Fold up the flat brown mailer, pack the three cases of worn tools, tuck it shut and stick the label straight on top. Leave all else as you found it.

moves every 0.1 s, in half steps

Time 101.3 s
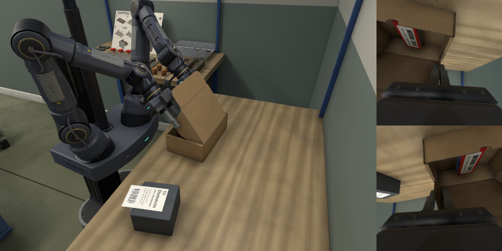C535 R487626430563569464555494584020e389547422 L512626476564569467540507591003e443552559

R496496501501500501504
R486484508
R473468515500500500506
R463460519
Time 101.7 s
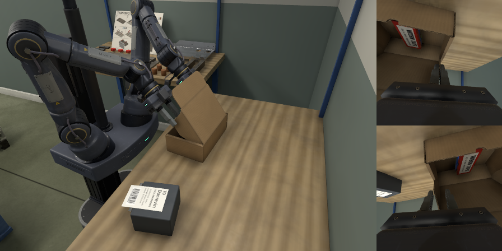C535 R484623432562570464555494584030e386547420 L512626476564569467540506591003e443552559

R463456522497496500500
R473450524483478511500
R485444528470456523503
R490440530463446528500
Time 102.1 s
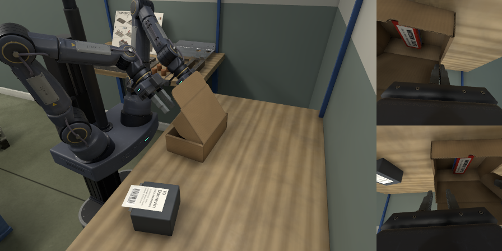C535 R478612437562571467539509592033e378548417 L512626476564569467540506591003e443552559

R491440528461446529500
R492444530461446529500
R495446530460444528503
R502454528460444528500
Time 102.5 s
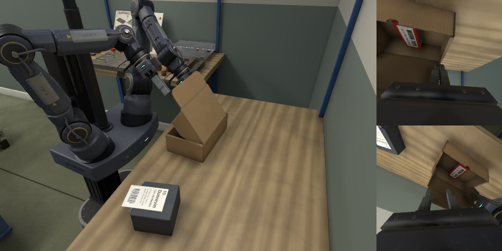C535 R477599444560575471494540591036e378548417 L512626476564569467540506591003e443552559

R514462529461444529500
R525474529461444529500
R535484528460444528504
R542490526460444528500
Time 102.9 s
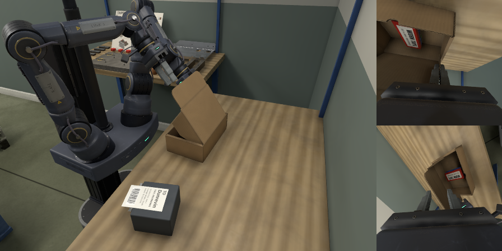C535 R482593450555579472450558565040e386547421 L512626476564569467540506591003e443552559

R542492526464446526500
R524496513479468515500
R506498503
hold
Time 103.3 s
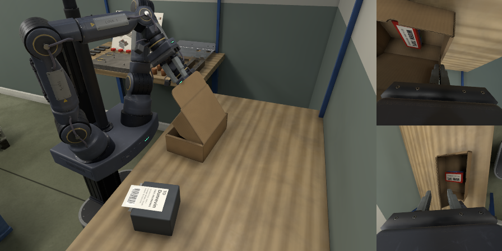C535 R488592454552581472429559538040e393546425 L512626476564569467540506591003e443552559

R497500500500500500500
hold
R500502500500500500494
R507512496
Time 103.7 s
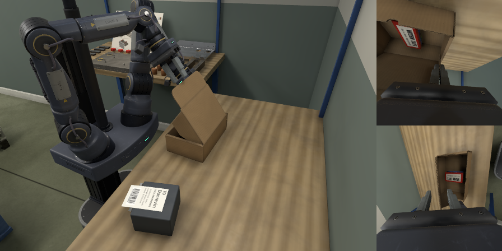C535 R488593454552581472429559538040e394546425 L512626476564569467540506591003e443552559

R516524490500500500486
R519530488
R516528488500500500483
R511520492
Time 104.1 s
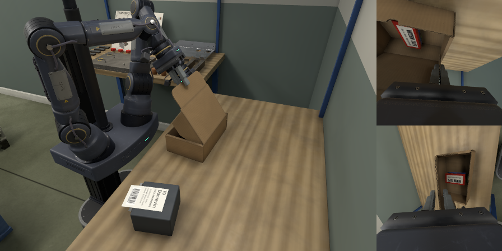C535 R492599451551581472428559538020e396546426 L512626476564569467540506591003e443552559

R506512497
R501506499
hold
hold
R497498500501500499480
